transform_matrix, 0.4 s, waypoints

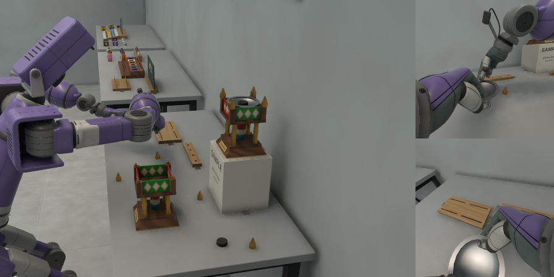R 612 164 89, -14 59 -80, 93 -20 -31, 0, tips 16 35 124, 18 54 126, 6 43 64, -10 42 57. L 513 191 89, 14 -58 -80, -93 20 -31, 0, tips 15 -39 124, 16 -60 125, 7 -43 69, -10 -41 60. Base. Camera -187 -1465 833, 52 76 -40, 83 -56 2
right matrix: 0.343 0.928 -0.142 0.612 0.783 -0.199 0.589 0.164 0.518 -0.314 -0.796 0.089; gripper: 0.000; thumb: 0.016 0.035 0.124; index: 0.018 0.054 0.126; middle: 0.006 0.043 0.064; ring: -0.010 0.042 0.057
left matrix: -0.343 -0.929 0.142 0.513 -0.787 0.202 -0.583 0.191 0.513 -0.311 -0.800 0.089; gripper: 0.000; thumb: 0.015 -0.039 0.124; index: 0.016 -0.060 0.125; middle: 0.007 -0.043 0.069; ring: -0.010 -0.041 0.060
base: 0.000 0.000 0.000

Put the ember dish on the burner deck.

right matrix: 0.334 0.931 -0.148 0.596 0.787 -0.189 0.587 0.123 0.519 -0.313 -0.796 0.149; thumb: 0.017 0.050 0.119; index: 0.019 0.040 0.120; middle: 0.006 0.044 0.063; ring: -0.010 0.042 0.056
left matrix: -0.336 -0.930 0.147 0.495 -0.790 0.194 -0.582 0.149 0.513 -0.311 -0.800 0.149; thumb: 0.017 -0.044 0.122; index: 0.017 -0.054 0.123; middle: 0.007 -0.043 0.065; ring: -0.010 -0.042 0.057
